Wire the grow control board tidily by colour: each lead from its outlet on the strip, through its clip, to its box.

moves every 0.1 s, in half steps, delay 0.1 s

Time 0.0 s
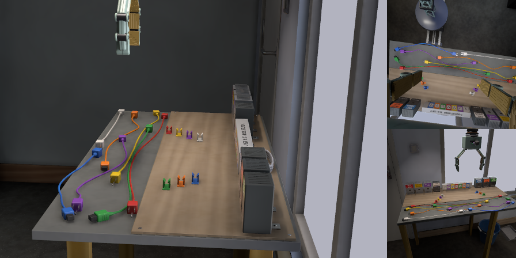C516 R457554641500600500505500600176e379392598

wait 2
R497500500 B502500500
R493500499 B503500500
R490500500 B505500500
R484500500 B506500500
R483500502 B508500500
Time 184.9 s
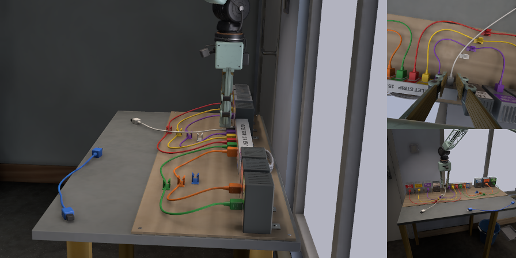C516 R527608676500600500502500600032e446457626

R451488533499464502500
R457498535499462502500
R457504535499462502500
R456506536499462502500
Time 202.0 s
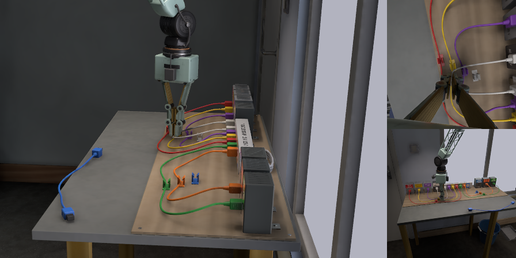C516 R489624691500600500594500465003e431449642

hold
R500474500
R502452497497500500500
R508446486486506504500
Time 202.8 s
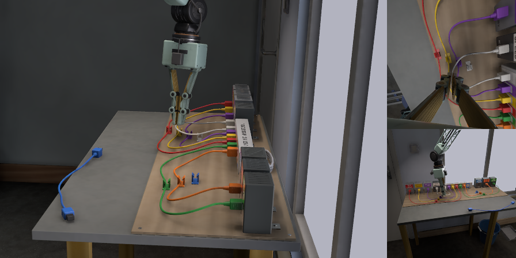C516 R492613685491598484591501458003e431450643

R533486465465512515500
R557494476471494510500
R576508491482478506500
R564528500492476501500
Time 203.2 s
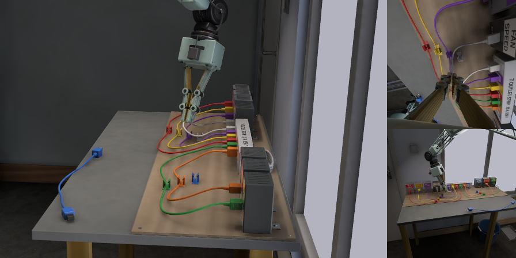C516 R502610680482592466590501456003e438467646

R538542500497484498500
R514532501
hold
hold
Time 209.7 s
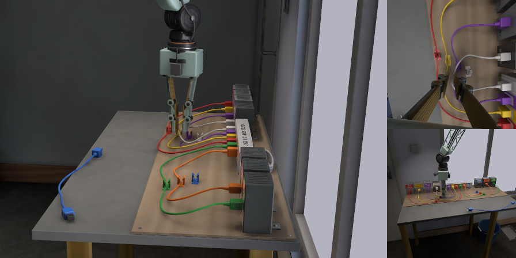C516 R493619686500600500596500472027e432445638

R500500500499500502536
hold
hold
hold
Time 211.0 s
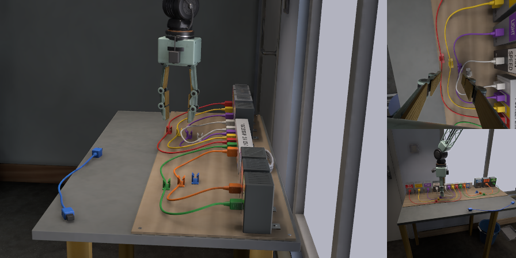C516 R491611690500600500596500472070e428441639

hold
R506502492500502500460
R511504486500506500460
R512504482500510500460
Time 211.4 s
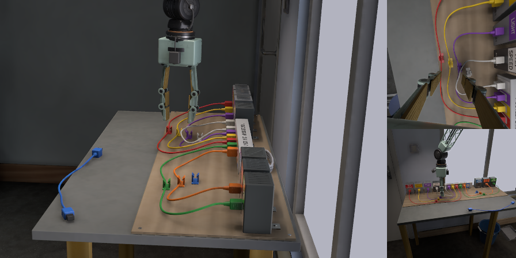C516 R492611689500600499596500471070e428441638

R512504482500510500500
R512504482501510498460
R512504484501510498470
R511510486500508500500
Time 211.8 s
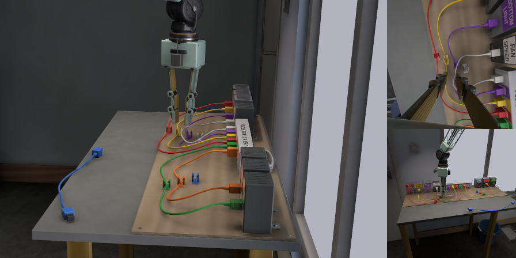C516 R495612685500600500593500464027e430441636

R509518489500506500500
R505528494
R501526498
R500516500
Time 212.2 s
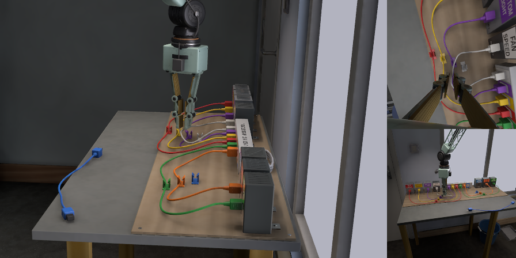C516 R496616683500600501592501461014e433443635

R500506500
hold
R500500500500500500486
hold
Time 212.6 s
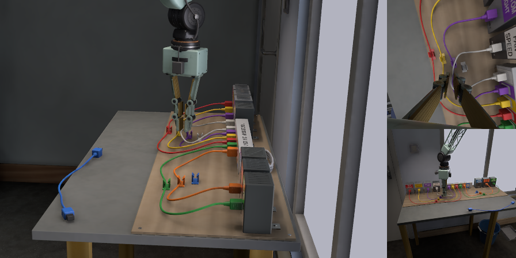C516 R496617683500600500592500461014e433445636

R500500500
hold
hold
hold
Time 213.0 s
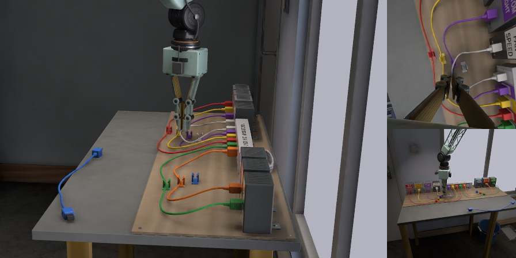C516 R496617683500600500592500461004e433445636

hold
hold
hold
hold
R509494495492498504500
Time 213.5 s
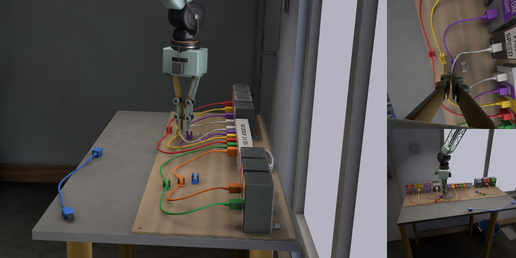C516 R496617683500600500592500461003e433445636

R520488488485498506500
R528484484478498508500
R529486482478498508500
R525490484477498507500
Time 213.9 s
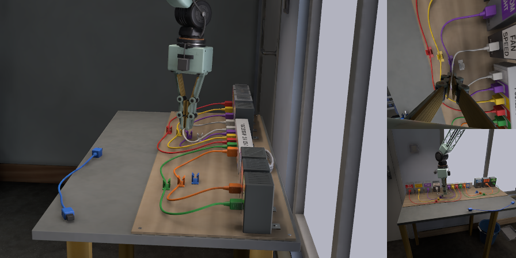C516 R499615681496600492592501462003e435449637

R521498486478498505500
R517502491481498505500
R516506490481498505500
R516508490479498507500
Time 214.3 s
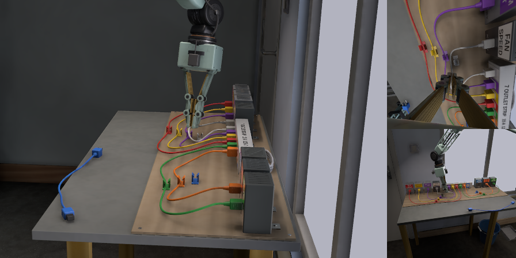C516 R504614678491597479593501463003e438459640

R515508491479498507500
R515506491481498505500
R512506492485498503500
R507504495490500503500
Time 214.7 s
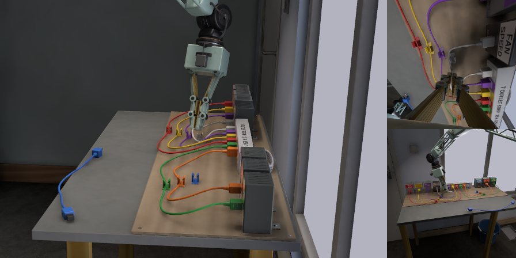C516 R507615677486593466593501464003e441471645

hold
hold
hold
R507504498
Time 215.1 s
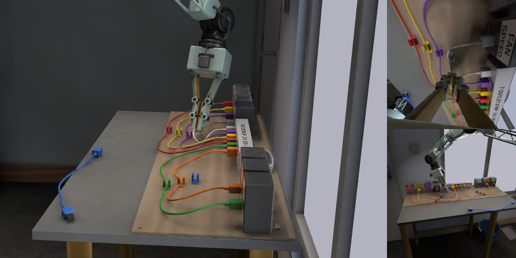C516 R507616676485591462593501464003e441476646

R514508496
R512514494
R504516498
R500512500
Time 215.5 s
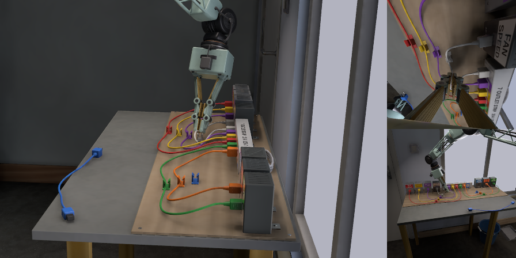C516 R509617675485591462593501464003e442478645

hold
hold
hold
R498506499
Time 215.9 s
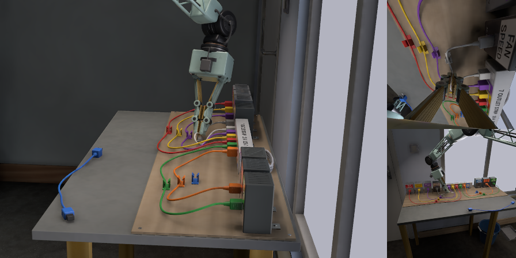C516 R509618675485591462593500464003e442479646

R498514499
R497518500
R496516502
R496516502
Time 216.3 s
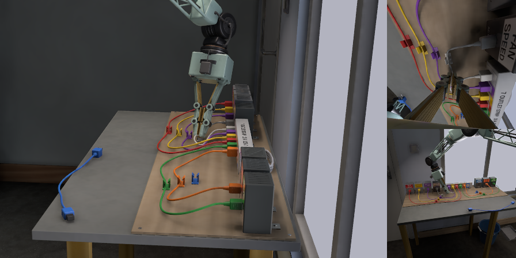C516 R509621675485591462593501464003e443480646

R497516500
R499512502
hold
R500500500
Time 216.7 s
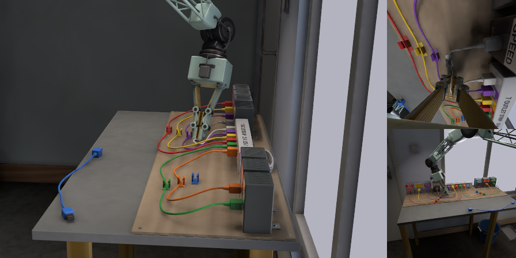C516 R508624675485591462593500464003e443482646

hold
hold
hold
R500500510
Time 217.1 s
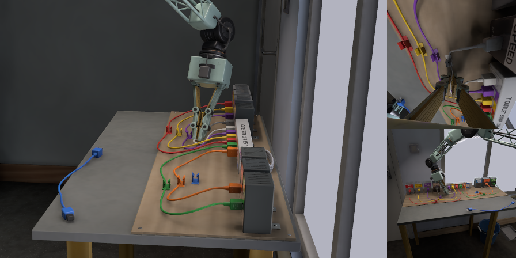C516 R508624675485591462593500464003e443482646

R501500518
R500500523
R501502521
hold
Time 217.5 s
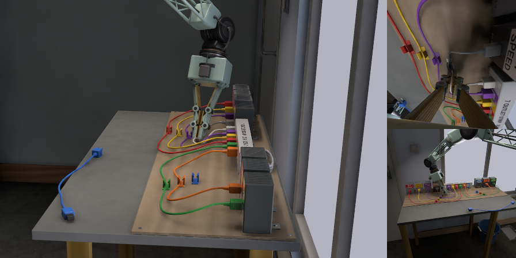C516 R508623679485591462593501464003e442484648

hold
hold
R500498500
hold
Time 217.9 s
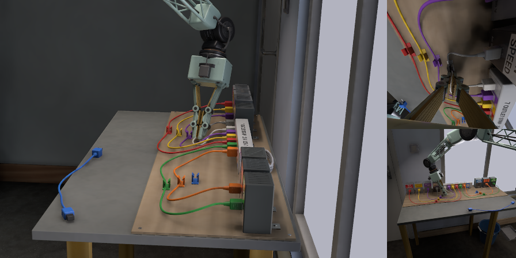C516 R508624680485591462593500464003e442486649

R499498502500500500535
R495498503
R492498504
R489498504
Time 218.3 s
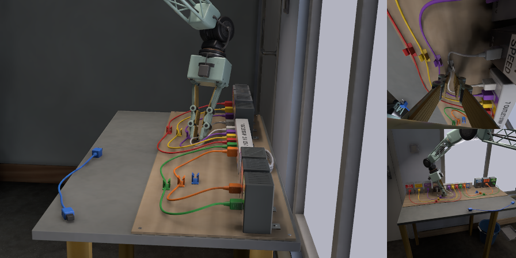C516 R508623680485591462593501464024e442485649

R492498501
hold
R500500500
hold
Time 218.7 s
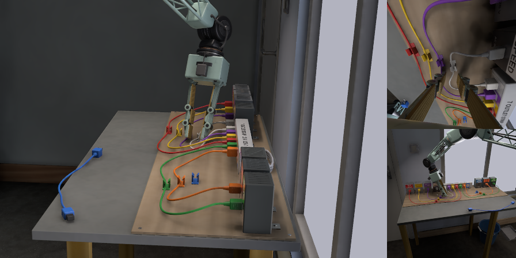C516 R506623681485591462593500464038e441483649

hold
R503474510
R505450519500498500497
R501440518501488498500
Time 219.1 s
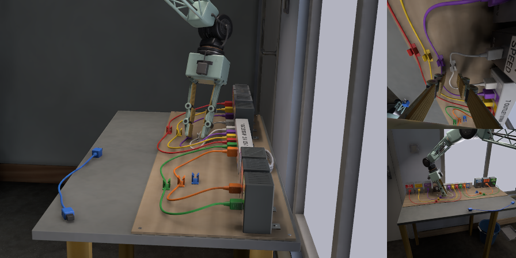C516 R507620682485591462593500464038e441483649

R489456507501476498500
R478474495503466500500
R470488489504462498500
R468498482506462499500
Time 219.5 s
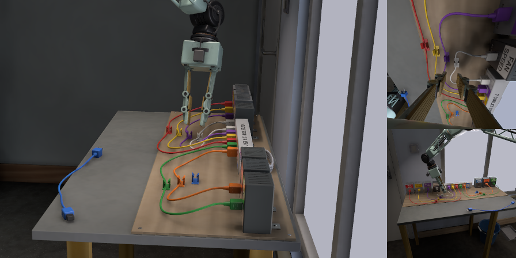C516 R504612683493592462598500482035e436472650

R469496481506462499500
R469498481504460501500
R468498482504460501500
R468498482504462501500
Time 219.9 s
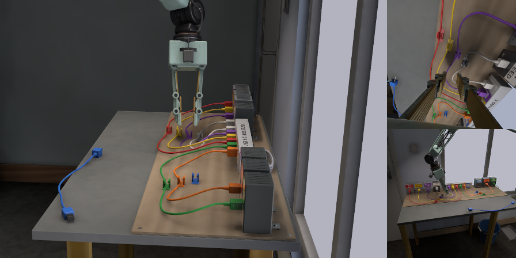C516 R498612679504594465599500510035e429457649

R469496481504462501500
R469498481505462504500
R468498482505462504500
R471500482505462504500
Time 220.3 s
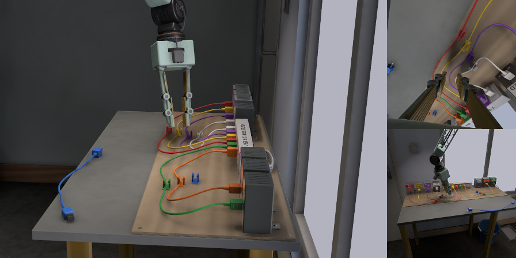C516 R491612675513595471593499538035e424445647

R468498482503462505500
R468498480503462505500
R469498481503462505500
R469500481503462505500
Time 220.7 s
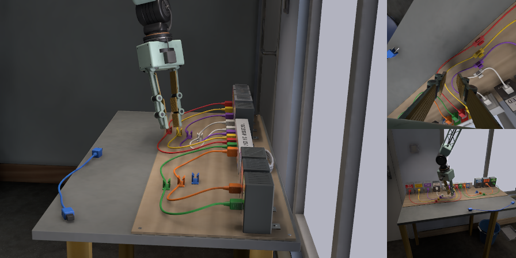C516 R485612671518596478578499562035e420436644

R469500481503462505500
R469500481503462505500
R469498481503462505500
R469498481501462506500
